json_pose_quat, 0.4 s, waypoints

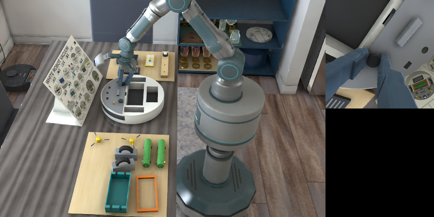R 567 -110 839, 19 8 -98, 91 36 21, 22. Base. Camera 338 1475 2103, 0 -74 -67, -100 -2 2
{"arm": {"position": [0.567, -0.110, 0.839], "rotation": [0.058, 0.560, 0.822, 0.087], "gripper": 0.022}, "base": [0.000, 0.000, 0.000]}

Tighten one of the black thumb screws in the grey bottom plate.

{"arm": {"position": [0.566, -0.117, 0.839], "rotation": [0.086, 0.816, 0.568, 0.061], "gripper": 0.012}}
